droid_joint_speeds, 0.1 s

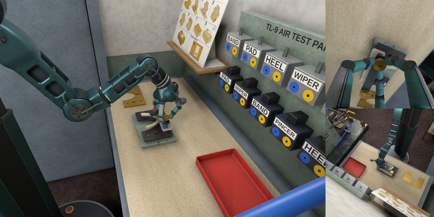R joints -30 20 99 -10 -80 -166, 490 216 128, 0 0 -100, -97 -24 0, 26, tips 0 -22 151, 19 11 151, -18 10 151. Torso joints 790. Base. Camera 519 -482 655, -5 82 -57, 100 7 1

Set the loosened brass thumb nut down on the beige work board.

[0.00, 0.01, 0.02, 0.00, -0.03, 0.00, 0.93, 0.000, 0.000, 0.000, 0.000, 0.000, 0.000, 0.000, 0.000, 0.000, 0.000, 0.000, 0.000, 0.00]
